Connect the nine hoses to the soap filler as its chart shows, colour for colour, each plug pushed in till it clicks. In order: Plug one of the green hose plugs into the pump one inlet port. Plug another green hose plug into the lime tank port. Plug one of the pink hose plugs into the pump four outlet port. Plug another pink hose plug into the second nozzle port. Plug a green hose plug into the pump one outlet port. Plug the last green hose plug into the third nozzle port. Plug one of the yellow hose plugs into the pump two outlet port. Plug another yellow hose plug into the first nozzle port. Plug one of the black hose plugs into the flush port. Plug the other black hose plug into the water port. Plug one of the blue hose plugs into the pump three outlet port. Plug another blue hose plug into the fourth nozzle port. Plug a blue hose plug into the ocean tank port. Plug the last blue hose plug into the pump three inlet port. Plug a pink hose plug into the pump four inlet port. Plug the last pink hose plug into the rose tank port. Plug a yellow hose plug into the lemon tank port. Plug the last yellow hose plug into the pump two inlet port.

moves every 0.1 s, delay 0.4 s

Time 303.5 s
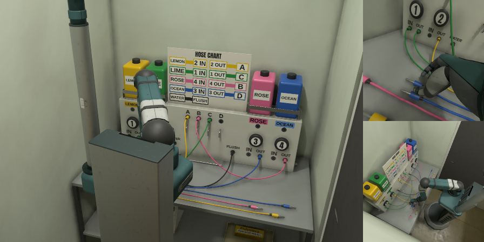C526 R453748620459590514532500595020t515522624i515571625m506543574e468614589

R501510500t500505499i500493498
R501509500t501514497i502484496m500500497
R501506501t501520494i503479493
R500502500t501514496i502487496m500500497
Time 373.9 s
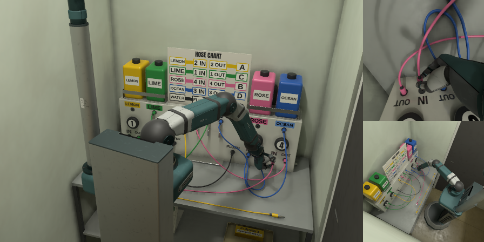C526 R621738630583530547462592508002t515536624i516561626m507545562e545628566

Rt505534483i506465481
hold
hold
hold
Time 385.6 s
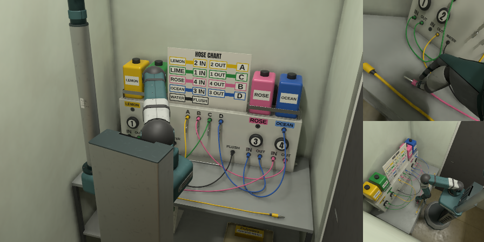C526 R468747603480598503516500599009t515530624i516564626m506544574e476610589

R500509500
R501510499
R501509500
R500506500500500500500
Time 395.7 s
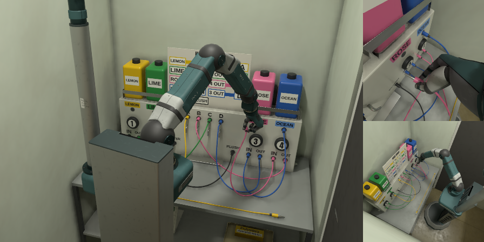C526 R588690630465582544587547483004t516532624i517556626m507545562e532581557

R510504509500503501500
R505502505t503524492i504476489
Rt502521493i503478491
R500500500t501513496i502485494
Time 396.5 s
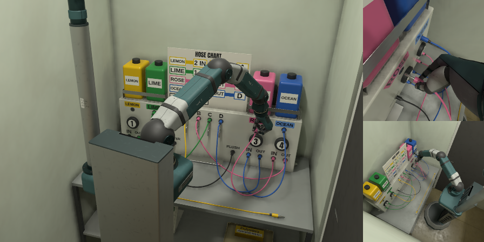C526 R598695635465581547582551474004t516531625i517556626m507545562e537593561

hold
hold
hold
R503501504498498501500
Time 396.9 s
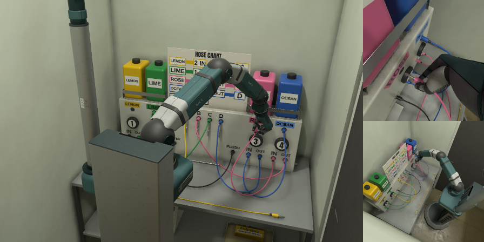C526 R598695635465581547582551474005t516531625i516556626m507545562e537593561

R506501507497496502500
R506502507
R503501504
R501499503
R501499503
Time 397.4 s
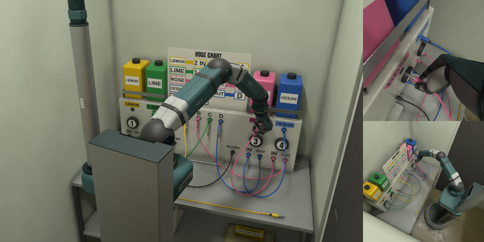C526 R598695636463582545582551475005t516531625i516556626m507545562e538596562

R502500504500499500500
R502500504t500513496
R502499504
R501499503
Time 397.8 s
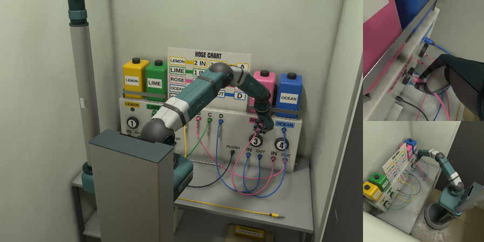C526 R600695638462582543582551475005t516531625i516556626m507545562e539598563

hold
hold
hold
R500499501t501515496i503483494
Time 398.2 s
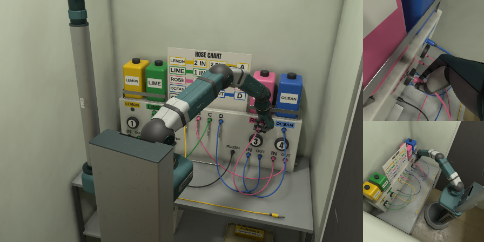C526 R600695639462582543583551476005t516531625i516556626m507545562e539600564

Rt501517495i503482493
R501499503
R501499504i504481492
R501499505500499500500
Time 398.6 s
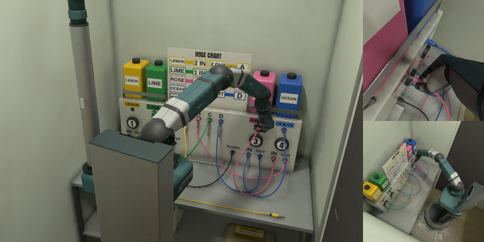C526 R600695640462582543583551476005t516531625i516556626m507545562e539600564

R501499507t501521493i502478490
R501499508t503525491i497475487
R500498509t505528489i497473485
Rt509531487i502469483
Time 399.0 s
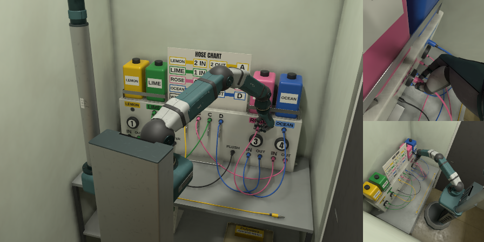C526 R601695641462582542582551476004t515531625i525555626m507545562e539601564

R500500504t511534485i506468482
Rt511536484i507467481
Rt512535484
hold
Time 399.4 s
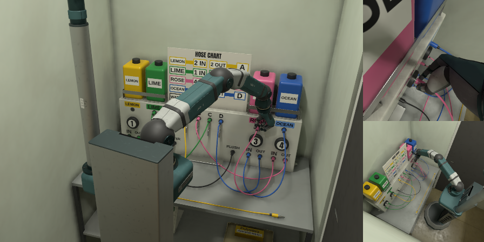C526 R601694642461582542583551476004t511531624i516555626m507545562e540603565

hold
hold
hold
hold
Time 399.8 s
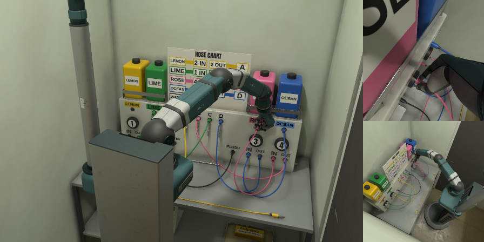C526 R601694643461582542583551477003t512532624i516555626m507545562e540603565

R499500500t507521493i503480491
R498500499t500502500i500498500
Rt500498500i499502500
R499500499501500500500t499496500i498503500
R498501497505503497500t500492499i498508498m500500502
R497501496509507494500t502494499i498509498m500499505
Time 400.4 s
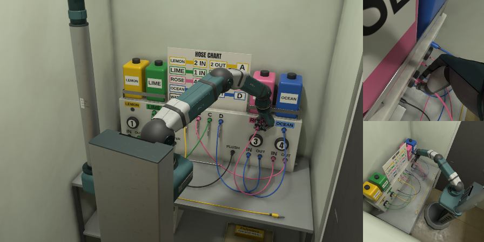C526 R601694643461582543583551477004t513532624i519556626m507545562e540603565

R497499496512508493500t502499500i498507499m500497506
R497500495513508492500t502503500i499502500m500500505
R497501495514508492500m500500503
R497501495513508494500t501502500m500500502
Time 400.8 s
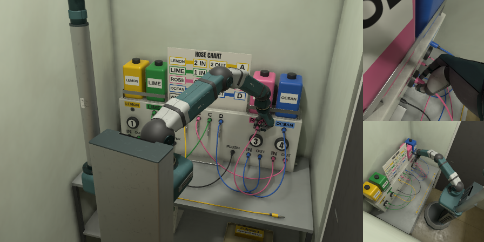C526 R601695642465581547584550476012t512526624i516562625m507545563e538598564

R498500497508505496500m500500502
Rm500500502
Rm500500502
Rm500500502
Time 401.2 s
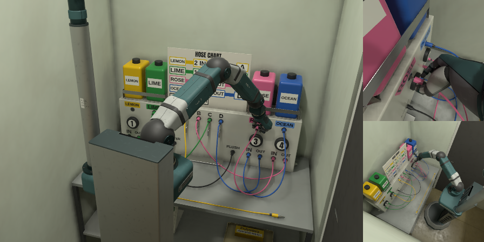C526 R600694641480573565586545475013t514527624i515566625m507544569e536590561

Rt500504500i500496500m499500503
R499500500
R498501499i500496500
Rt500503500i500496500
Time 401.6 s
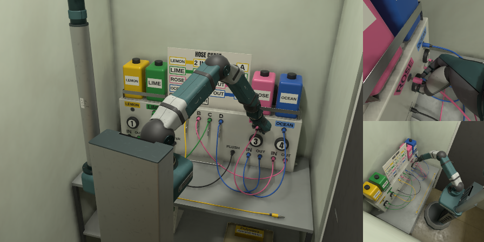C526 R600694641483571569586545475012t515528624i515566625m507543571e535589561

R499500500t500503500i500496500
R500500501t500503500i500495500
Rt501500500i500499500
R501499502t502514495i503485494m500500499
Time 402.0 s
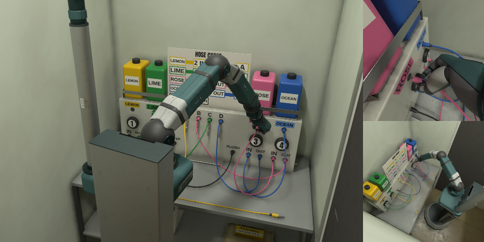C526 R599695640483571569586545475006t515532624i515562625m506543574e535589561

R501498504t504528488i506472486m500500497
R501498506500500500500t505538481i508464479
R500499508t505536481m500500497
R500501509t506536481m500500497
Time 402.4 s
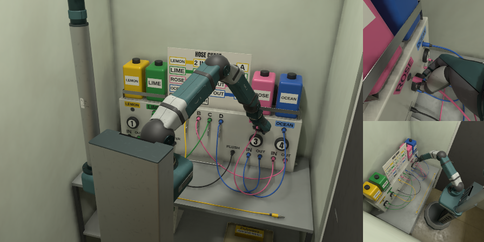C526 R599694641483571569586545475003t515533624i516560625m506543574e535589561

R499501510501500500500i508464479m500500497
R500498511m500500497
R501495511
R500498513500499500500t507535482m500500497
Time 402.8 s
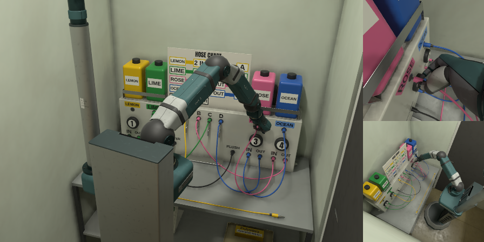C526 R600694642483571569586545475001t514535623i516559625m506544570e535590561

R500501514
R501501514t508535482m500500497
R502499511
R502499509501500500500m500501498
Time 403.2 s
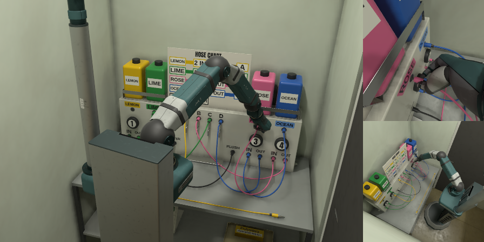C526 R600694643482571569585546475001t512536623i516559625m506544567e535591562

R501500508
R501501508
hold
hold
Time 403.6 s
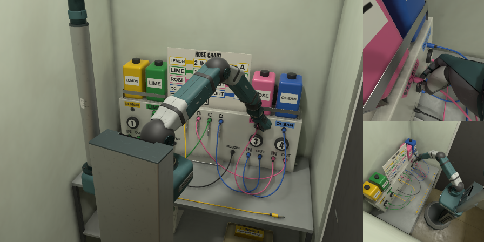C526 R601694645482571569585546475001t512536623i516559625m506544564e536593563

hold
R499501504t507531485i507468483m500500499
R498501500501500499500t503514496i503486495
R498500500t500499500i500501500m500500501
R498498499t499497500i499503500m500500501
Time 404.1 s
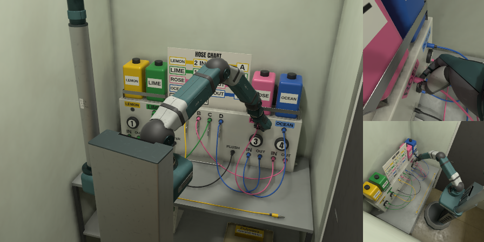C526 R601694645482570569585546475001t512536623i516559625m506545564e536593563

R499493493499499499500t499496500i499504500
R499487486499498498500t501485500i500513499m500500502
R494481477499497496500t502485501i500516500m500497504
R487479472498494495500i500510500m500498505
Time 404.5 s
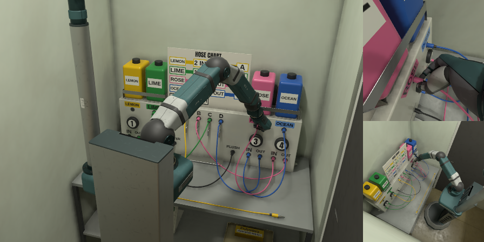C526 R601694645483570569585546475005t512534623i516562626m506545564e536592562

R472484470498491493500t502495500m500500506
R458493471498488492500m500501506
R446503476498487491500t501499500
R441510481499486492500m500500503
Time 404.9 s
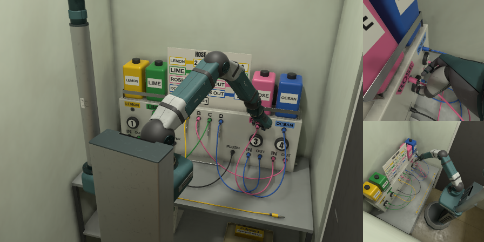C526 R598687636484572567589541478025t513520624i515576625m506543568e533582557

R439516487499486493500
R438519490499486494500
R438521493499485494500
R438523495500485494500
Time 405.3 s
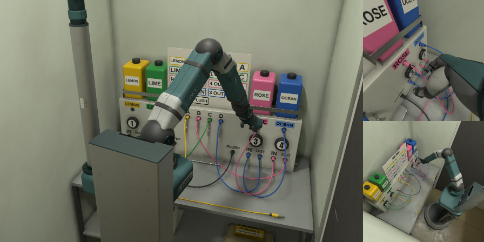C526 R579687625481575563596529494027t515518624i515576625m506544573e525571552

R438525496500485495500
R438526497500485496500
R438526498500485496500
R439526499500484496500
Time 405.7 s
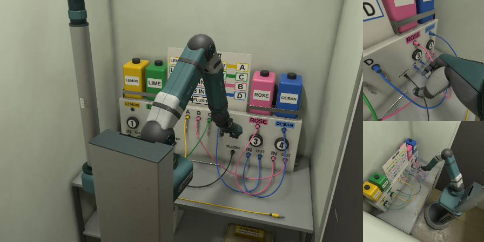C526 R554696620476578558597520513027t515518624i515576625m506543574e519570555

R439527498500484496500
R439527498500483497500
R439527497500484498500
R439526496500484498500
